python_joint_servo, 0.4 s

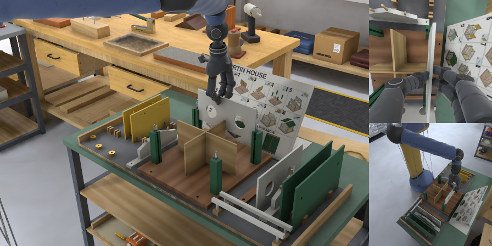R joints 91 38 -110 76 -67 3 124, 918 -357 238, 8 0 -100, 99 8 8, 0, tips 0 -12 175, 15 10 177, -15 10 177. Torso joints 891. Base. Camera -175 -1377 968, 58 65 -49, 73 -68 -3
arm.servo_j([1.592, 0.670, -1.927, 1.318, -1.177, 0.048, 2.156])
arm.gripper.move(0.000)
arm.move_thumb(0.000, -0.012, 0.175)
arm.move_index(0.015, 0.010, 0.177)
arm.move_middle(-0.015, 0.010, 0.177)
torso.move(0.891)
base.move(0.000, 0.000, 0.000)

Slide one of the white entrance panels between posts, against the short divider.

arm.servo_j([1.524, 0.648, -1.957, 1.273, -1.095, 0.025, 2.143])
arm.move_thumb(0.000, 0.016, 0.159)
arm.move_index(0.015, -0.013, 0.165)
arm.move_middle(-0.015, -0.013, 0.166)
